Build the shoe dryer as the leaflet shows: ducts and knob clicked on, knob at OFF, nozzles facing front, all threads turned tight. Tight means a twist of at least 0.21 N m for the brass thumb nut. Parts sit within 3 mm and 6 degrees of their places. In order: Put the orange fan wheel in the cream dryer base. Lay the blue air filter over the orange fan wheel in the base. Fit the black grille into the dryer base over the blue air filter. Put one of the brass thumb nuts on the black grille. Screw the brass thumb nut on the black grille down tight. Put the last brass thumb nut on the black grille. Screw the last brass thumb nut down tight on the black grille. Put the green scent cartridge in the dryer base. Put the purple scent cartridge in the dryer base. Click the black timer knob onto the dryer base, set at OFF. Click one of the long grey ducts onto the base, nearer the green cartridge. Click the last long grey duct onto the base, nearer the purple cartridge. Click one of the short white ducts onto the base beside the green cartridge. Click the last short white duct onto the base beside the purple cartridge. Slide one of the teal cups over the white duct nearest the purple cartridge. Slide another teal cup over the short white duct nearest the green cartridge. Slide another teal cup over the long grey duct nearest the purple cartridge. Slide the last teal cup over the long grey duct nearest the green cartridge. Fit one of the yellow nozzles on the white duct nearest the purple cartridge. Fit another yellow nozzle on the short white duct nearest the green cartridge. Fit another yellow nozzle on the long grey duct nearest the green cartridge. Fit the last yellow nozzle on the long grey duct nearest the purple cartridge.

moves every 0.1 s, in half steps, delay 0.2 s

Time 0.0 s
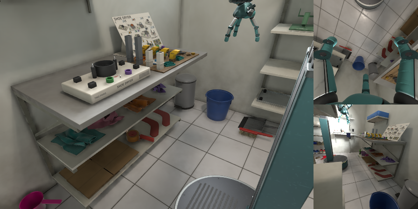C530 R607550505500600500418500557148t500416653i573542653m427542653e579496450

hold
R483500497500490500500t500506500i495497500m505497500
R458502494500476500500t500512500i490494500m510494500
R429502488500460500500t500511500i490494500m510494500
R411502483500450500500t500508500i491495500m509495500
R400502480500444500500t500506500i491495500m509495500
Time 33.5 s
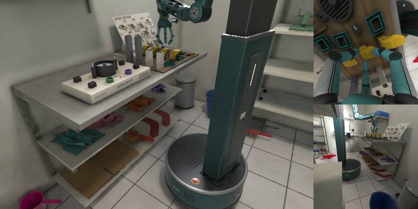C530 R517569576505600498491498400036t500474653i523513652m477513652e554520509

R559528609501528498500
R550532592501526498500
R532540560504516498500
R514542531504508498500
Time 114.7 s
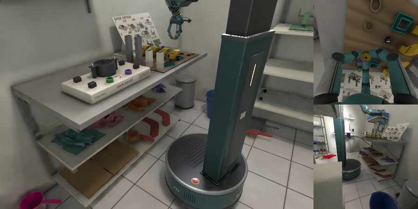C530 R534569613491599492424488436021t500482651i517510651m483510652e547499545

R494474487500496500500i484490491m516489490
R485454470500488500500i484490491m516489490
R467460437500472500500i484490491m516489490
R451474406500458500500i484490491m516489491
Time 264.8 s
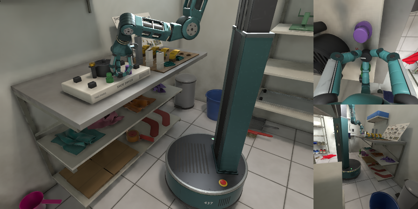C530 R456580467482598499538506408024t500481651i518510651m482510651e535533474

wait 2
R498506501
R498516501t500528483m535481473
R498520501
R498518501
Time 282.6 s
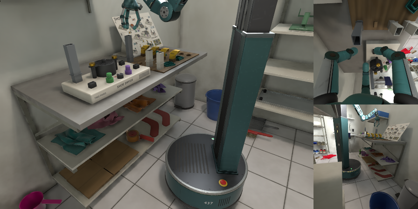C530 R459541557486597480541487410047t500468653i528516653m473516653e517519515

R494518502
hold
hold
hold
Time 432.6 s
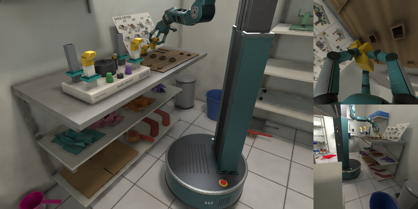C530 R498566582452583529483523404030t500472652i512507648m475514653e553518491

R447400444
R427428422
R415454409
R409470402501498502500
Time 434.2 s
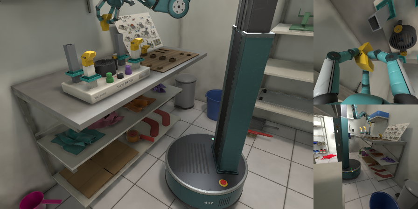C530 R437525506451583529484524404030t500472653i512507648m475514653e523511480

R439472382m514490494
R441472381500496500500i500499500m514490494
R443476381i500499500m514490494
R446494384i500499500m514490494
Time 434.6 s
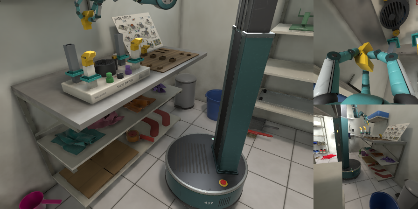C530 R423520480451583528484523404030t500472653i511507647m475514653e509502468

R453518397i499498500m514490494
R469546432i499498500m514490494
R485560467i499498499m514490493
R495544491i499498499m514490494
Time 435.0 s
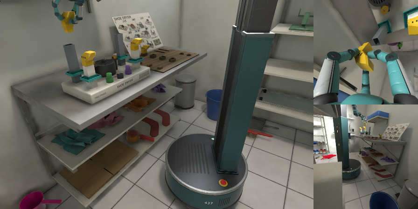C530 R413520457451582528486524404030t500472653i512507648m475514653e498487454

Ri500498499m514490494
Ri500499500m513490494
R502500501i500498500m513490494
Ri500498500m513490494
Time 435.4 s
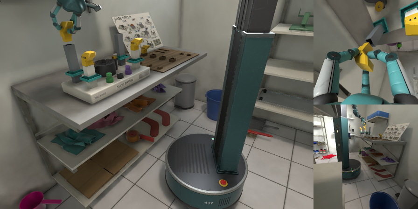C530 R411528455451583527486523404030t500472653i511507648m476514653e496484452

R500504500i499498499m513490494
R498512501502502501500i499498499m513490494
R498520501502504501500i499498499m513489494
R498522501502504501500i500498499m513489494
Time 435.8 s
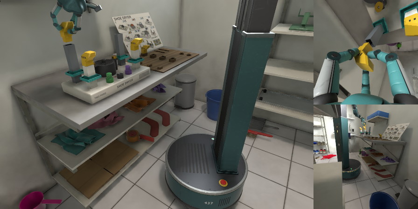C530 R412528455451583527486523404030t500472653i512507648m476514653e497484452

R500518500i500498499m513489494
R500510500i500498500m513489494
Ri500498500m513489494
Ri500498500m513489494
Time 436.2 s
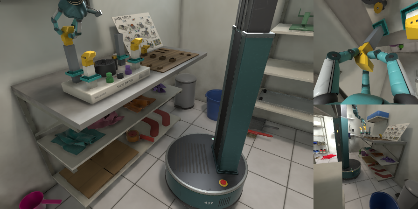C530 R411532455450582530483525405030t500472653i511507648m476514653e495482451

Ri499498499m513489494
R500502500i499498499m513489494
R500510500i499498499m513489494
R500516500i500498499m513489494
R500516500i500498499m513489494
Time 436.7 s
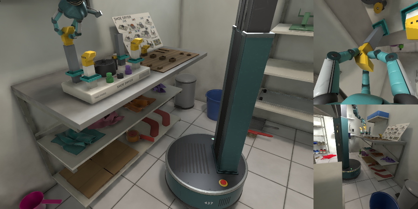C530 R411533455450582530483525405030t500472653i511507648m476514653e495482451

R500514500i500498500m513489494
Ri500498500m513489494
Ri500497500m513489494
Ri500497499m513489494
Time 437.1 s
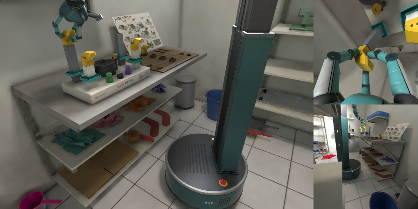C530 R411536455450582530483525405030t500472653i512507648m476514653e495481451

Ri500497499m513489494
Rt500509497i500498499m510491496
Rt500503499i500499500m503497499
Rt500499500i501500500m499500500
Rt500499500
Rt500498500i502501501m499501500
Rt500498500i503502501m498501500
Rt500495500i508505502m495503500
Rt500493500i514508503m494503500
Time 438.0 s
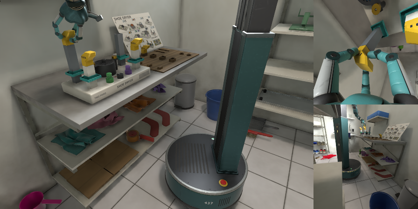C530 R411536455450582530483525405034t500469653i512507648m474515653e495481450

Rt500496500i514508503m497502500
Ri510506502
Ri506503501
Ri503502501
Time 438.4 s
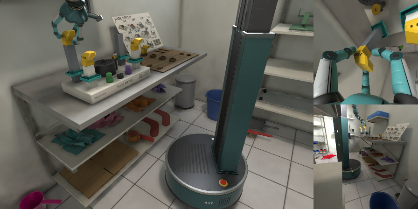C530 R411536455450582530483525405051t500463653i525514651m468518653e495481451

hold
hold
R507480494
R516456489
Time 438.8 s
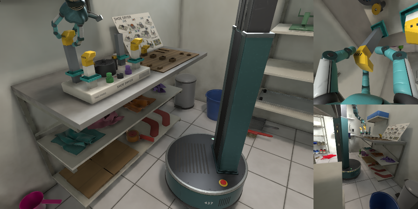C530 R411536455450582530483525405056t500463653i530518653m468518653e495481451

R527436484
R537426490
R554438516
R569458550
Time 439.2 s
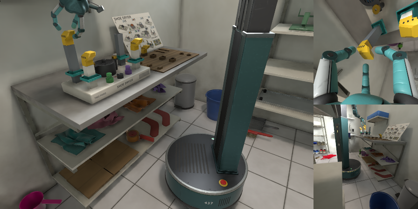C530 R414528453450582530483525404056t500463653i530518653m468518653e498485450

R575490579
R572518597501502498500
R570534605
R571538607
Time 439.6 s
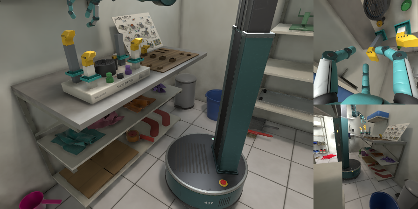C530 R430519464450582529484524404056t500463653i530518653m468518653e508498457

R570538605502502499500
R566536606
R564536607501502498500
R563536609
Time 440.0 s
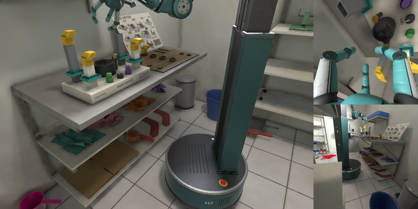C530 R445527487451582530483525405056t500463653i530518653m468518653e524511470

R559536610504502499500
R557536611
R555536611502502499500
R553536612
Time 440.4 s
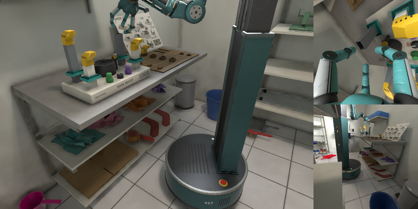C530 R458535510452582531483526405056t500463653i530518653m468518653e541517481

R549536613502502499500
R546536616
R544538617
R542538617501502498500
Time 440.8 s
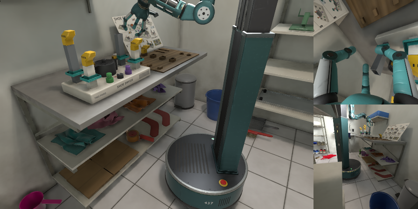C530 R469543535453583531482526405056t500463653i530518653m468518653e553518484

R538538618503502497500
R537536621
R535536621
R535538621502502499500
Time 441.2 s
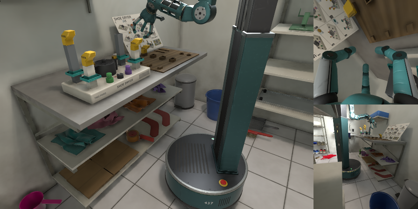C530 R478551560454583532482527405056t500463653i531518653m468518653e554518485

R530552610
R525570593
R517578562501502498500
R508574531
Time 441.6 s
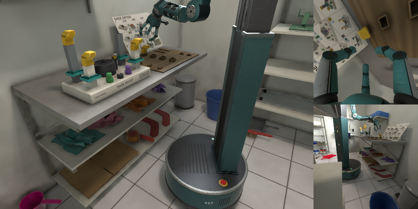C530 R485561584454583532482527405056t500463653i530518653m468518653e549517494

R501548510
R499518502
hold
hold
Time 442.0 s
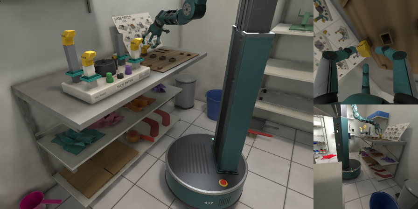C530 R487574590455583533481527406056t500463653i531518653m468518653e545516501

hold
hold
R489508507
R479520516502502501500
R478532518
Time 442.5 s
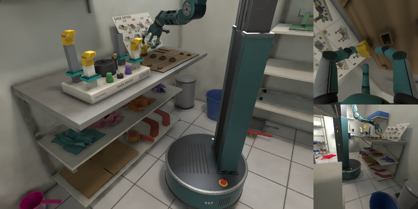C530 R487574590455583533481528406056t500463653i531518653m468518653e545516501

R481540515500502500500
R484538511
R489528507
R494514502
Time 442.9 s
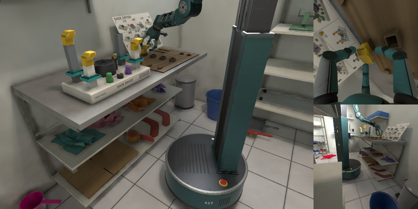C530 R483580593456583534480528406056t500463653i531518653m468518653e541513507

hold
hold
hold
Rt500504500i497498500m504498500
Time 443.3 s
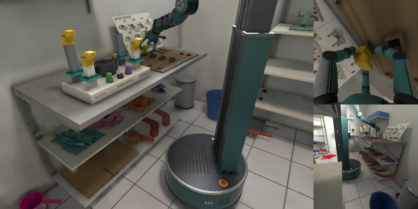C530 R481584594456583534480528406056t500463653i531518653m468518653e538512510

Rt500510500i492496500m508495500
Rt500513500i489494500m512493500
Rt500513500i489494500m512493500
Rt500503499i495497500m503498499
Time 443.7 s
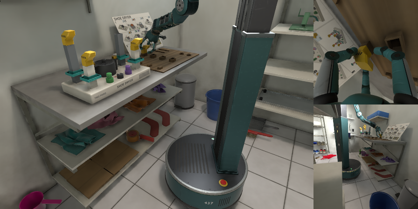C530 R481584594456583534480528406048t500468653i528516653m472516653e538512510

Rt500506496i497498497m509495495
Rt500510495i494496495m515492492
Rt500513495i491495495m517490492
hold
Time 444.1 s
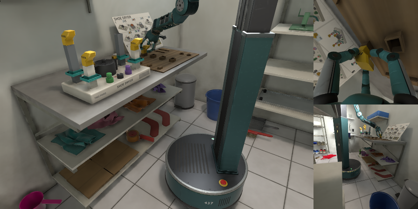C530 R481584594456583534480528406035t500472653i518510651m475515653e538512510

Ri497498498
Ri499499499
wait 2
R501478502
R500454500
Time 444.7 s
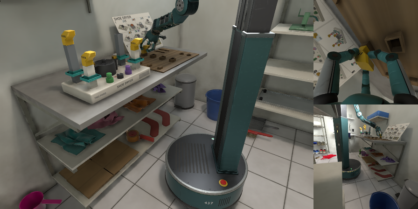C530 R481584594456583534480528406030t500472653i512507648m475514653e538512510

R501434496
R496422485
R484420455500498500500
R473426422
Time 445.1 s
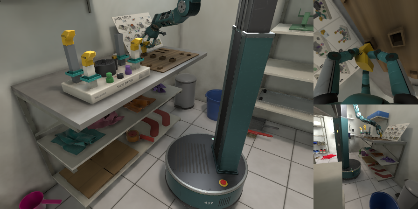C530 R481575594456583535480528406030t500472653i512507648m475514653e540513506

R467434403
R463438396500498500500
R463442396
R463442396
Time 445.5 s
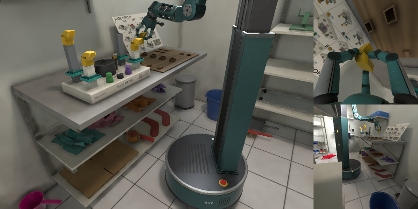C530 R476559580456583534480528406030t500472653i512507648m475514653e545517496

R463440396498498501500
R463440396
R463440396
R463442394500498500500
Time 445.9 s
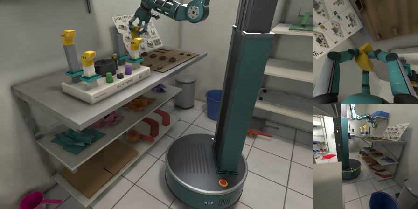C530 R469546557455583534481528406030t500472653i512507648m475514653e547518489

R461440395
R462440396
R463444400
R467452408
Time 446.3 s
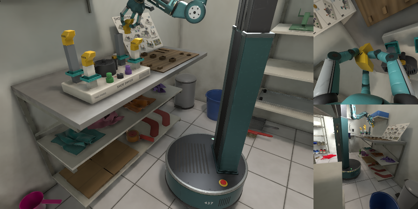C530 R461533535455583533482529406030t500472653i512507648m475514653e544517486

R475484432500498500500
R483516461
R492522486
R497508497498500501500
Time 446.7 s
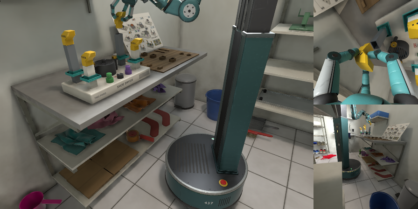C530 R455525516454583533483528406030t500472653i512507648m475514653e535516482

hold
hold
R499510498502502501500m515490493
R499522498505504503500m515490493
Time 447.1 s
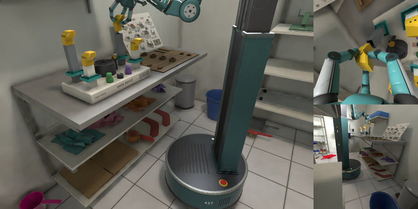C530 R454528514454583532483528405030t500472653i512507648m475514653e536516482

R499524498t500513495m515490493
R500518500m515490493
R500510500m515490493
Rm515490493
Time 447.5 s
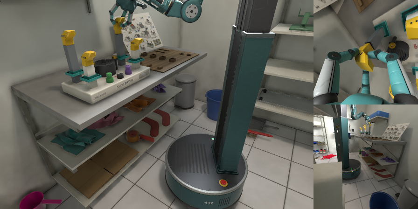C530 R454531513454582535481530406030t500472653i512507648m475514653e537516481

Rm515490493
R500500500m515490493
R500502500m515490493
R500508500m515490493
R500516500m515490493
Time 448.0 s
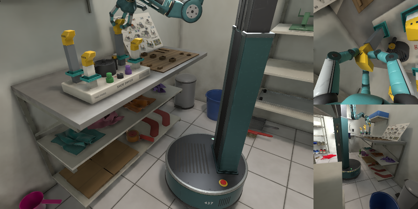C530 R454533514454582535481530406030t500472653i512507648m475514653e538516481

R500518500m515489493
R500514500m515489493
Rm515489493
Rm515489493
